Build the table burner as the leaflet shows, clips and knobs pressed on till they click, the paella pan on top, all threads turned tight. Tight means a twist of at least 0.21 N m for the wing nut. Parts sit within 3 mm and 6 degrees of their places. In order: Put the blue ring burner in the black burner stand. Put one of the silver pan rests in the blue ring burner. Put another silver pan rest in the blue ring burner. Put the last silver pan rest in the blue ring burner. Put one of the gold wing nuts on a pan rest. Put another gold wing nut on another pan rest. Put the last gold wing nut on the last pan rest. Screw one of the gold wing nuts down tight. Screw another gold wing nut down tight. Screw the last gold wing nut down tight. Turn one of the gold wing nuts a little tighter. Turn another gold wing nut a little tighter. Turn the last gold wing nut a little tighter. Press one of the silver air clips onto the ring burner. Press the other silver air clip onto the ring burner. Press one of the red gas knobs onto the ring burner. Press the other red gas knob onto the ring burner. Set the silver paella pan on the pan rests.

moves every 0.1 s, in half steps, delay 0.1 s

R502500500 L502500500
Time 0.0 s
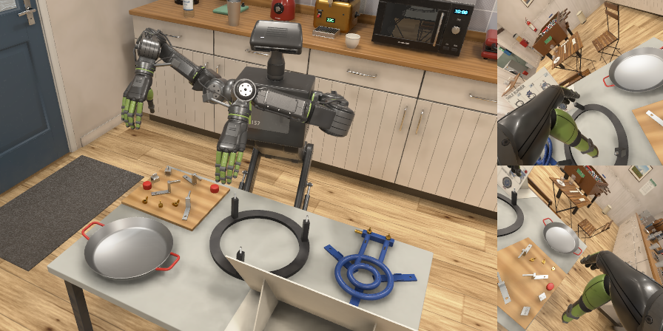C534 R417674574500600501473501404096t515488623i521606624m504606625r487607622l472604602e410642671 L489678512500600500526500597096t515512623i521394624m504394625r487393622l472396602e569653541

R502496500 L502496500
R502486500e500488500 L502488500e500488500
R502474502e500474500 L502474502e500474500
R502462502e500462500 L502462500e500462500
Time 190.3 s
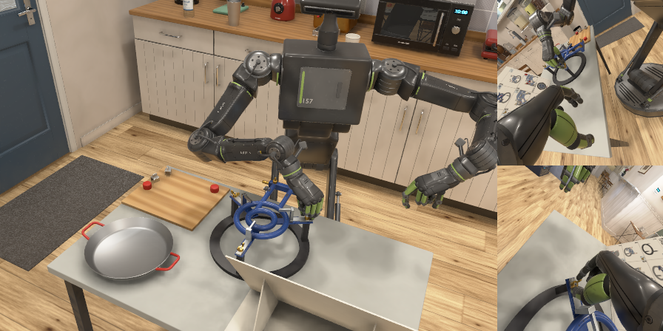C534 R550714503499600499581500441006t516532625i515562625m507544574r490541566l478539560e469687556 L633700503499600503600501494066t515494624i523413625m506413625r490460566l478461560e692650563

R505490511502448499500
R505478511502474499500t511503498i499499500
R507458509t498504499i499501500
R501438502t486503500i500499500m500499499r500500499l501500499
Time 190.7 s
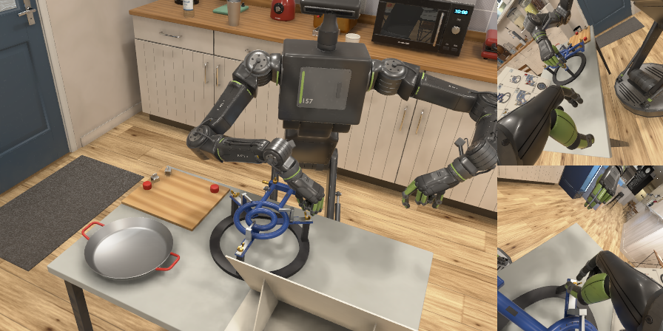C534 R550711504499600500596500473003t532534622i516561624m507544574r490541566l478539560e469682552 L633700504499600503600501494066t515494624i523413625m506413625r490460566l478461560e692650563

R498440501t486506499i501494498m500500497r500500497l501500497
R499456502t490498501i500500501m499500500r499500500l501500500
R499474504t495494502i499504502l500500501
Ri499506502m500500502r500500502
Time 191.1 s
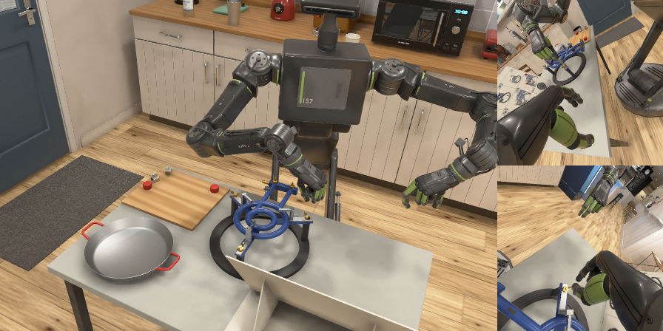C534 R550700504500600500596500473000t517536623i516559624m506544573r490540564l479539558e469678548 L633700504499600503600501494066t515494624i523413625m506413625r490460566l478461560e692650563

hold
hold
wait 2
R500500500 B500500495
B500500482
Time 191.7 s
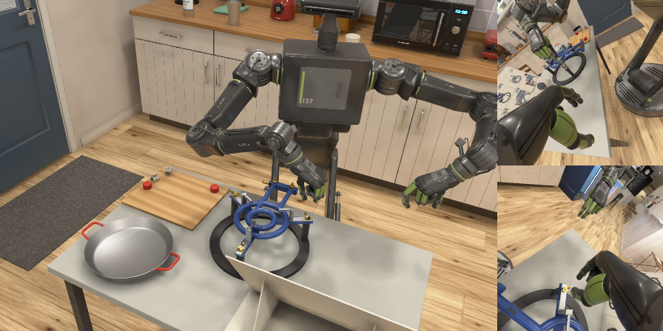C534 R550700504500600500596500473008t515530625i515563625m507544574r490541566l479539560e469677548 L633700504499600503600501494066t515494624i523413625m506413625r490460566l478461560e692650563

B501500465
B501500450
B501500440
B501500434
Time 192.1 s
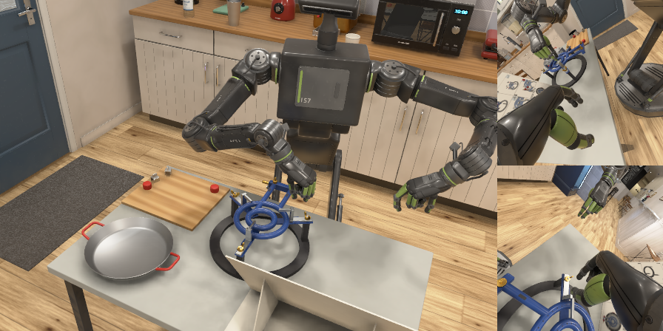C534 R540700505500600500593500464008t515530625i515563625m507544574r490541566l479539560e464677557 L623700498499600503599501485066t515494624i523413625m506413625r490460566l478461560e687650551

B501500434
R499500503 B500500439
B500500449
B501500464
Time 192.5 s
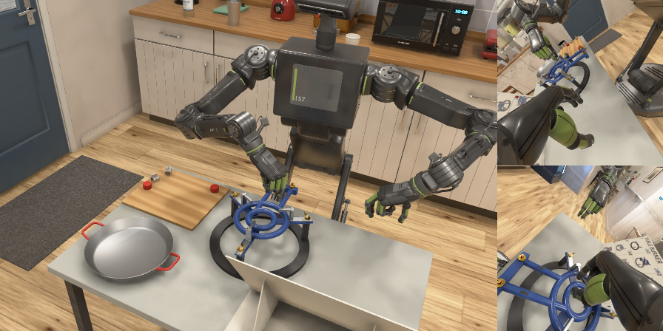C534 R521700512500600500585500447008t515530625i515563625m507544574r490541566l479539560e456677577 L600700488500600503594501466066t515494624i523413625m506413625r490460566l478461560e674650528

B501500481
hold
hold
hold
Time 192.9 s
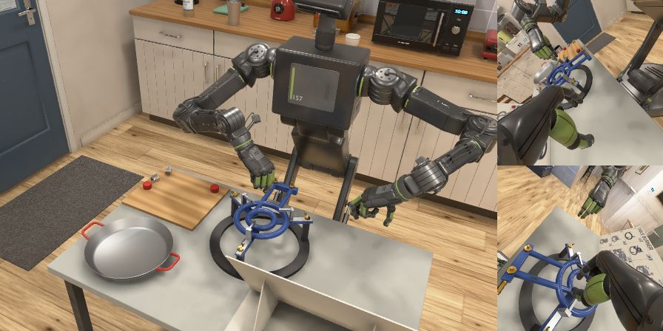C534 R514700515500600500581500441008t515530625i515563625m507544574r490541566l479539560e454677585 L592700486500600503591501460066t515494624i523413625m506413625r490460566l478461560e668650521

hold
hold
R496492505500494500500t500503500i500499500
R490484510500486500500t500507498i501494498m500500499r500500499l500500499
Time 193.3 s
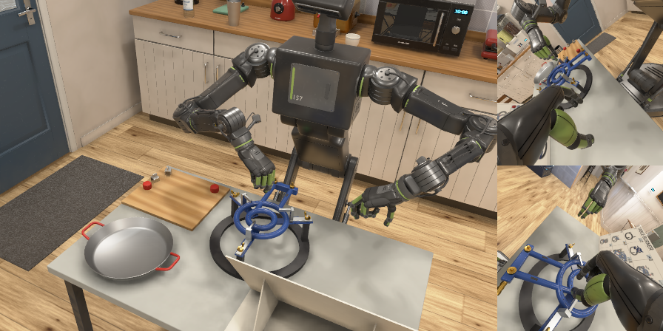C534 R514700515500600500581500442008t515530625i515563625m507544574r490541566l479539560e454677585 L592700486500600503592501460066t515494624i523413625m506413625r490460566l478461560e668650521

R479486515500472500500t500502500i500499500m499500500r500499500l500499500
R469494523500456500500i500499500l501500500
R460502527501442502500r500500501l500500501
R454512532501436502500
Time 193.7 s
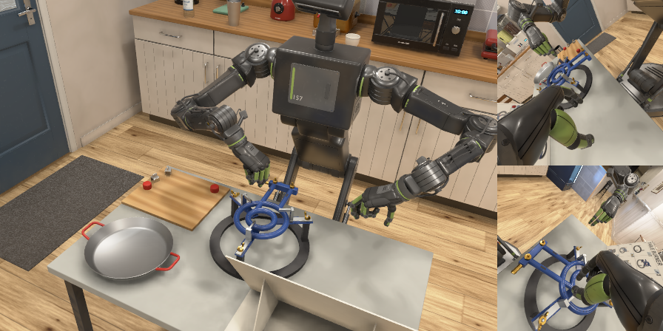C534 R509697519500600500593500464004t515533624i516561625m506544574r490540566l479539560e452675585 L592700486500600503592501460066t515494624i523413625m506413625r490460566l478461560e668650521

R452520533501432502500
R454524532498432501500
R460528530498438501500
R465532526501448502500
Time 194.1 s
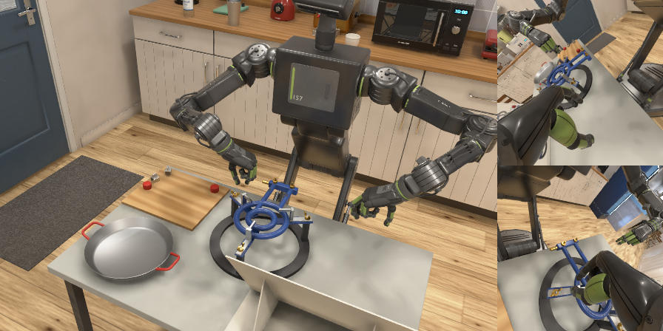C534 R499702526500600499599500513005t515533625i516560625m506544574r490540566l478539560e451673585 L592700486500600503592501460066t515494624i523413625m506413625r490460566l478461560e668650521

R477532517501466502500
R489528508501484502500
R495516504501494502500
hold
